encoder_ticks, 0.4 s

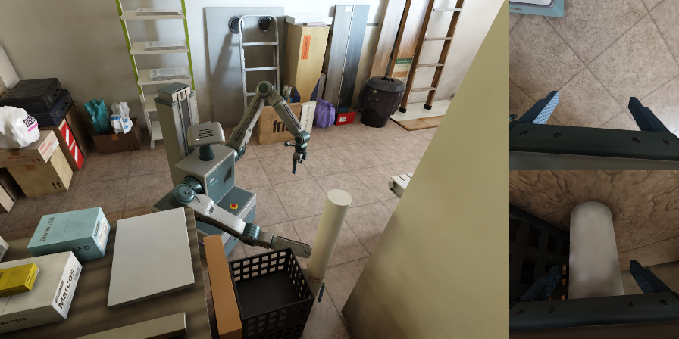R joints 53 -17 30 -59 -90 97, 767 -176 111, 13 -74 -66, 98 17 0, 110. L joints -11 147 119 139 -55 19, 450 379 451, 0 0 -100, 0 100 0, 110. Torso joints 22. Camera 803 -882 1416, -36 70 -61, 88 48 3
2653,1851,2391,1377,1022,3156,110,1921,3717,3405,3629,1421,2264,110,22

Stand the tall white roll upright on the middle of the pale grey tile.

2658,1852,2372,1346,1024,3169,110,1921,3717,3405,3629,1422,2265,110,22
